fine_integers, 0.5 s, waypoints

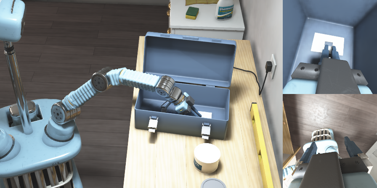R 424 -203 70, 0 0 -100, 0 -100 0, 94. L 504 719 27, 36 59 -72, 86 -51 0, 12. Camera 1745 -34 1440, -70 27 -67, 36 93 1
42414,-20254,6994,31408,1,-33,9400,50412,71859,2660,-22756,-12910,-9156,1223

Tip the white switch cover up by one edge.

42432,-20225,7008,31414,0,-19,9400,46549,71292,2472,-22809,-12923,-9065,1189
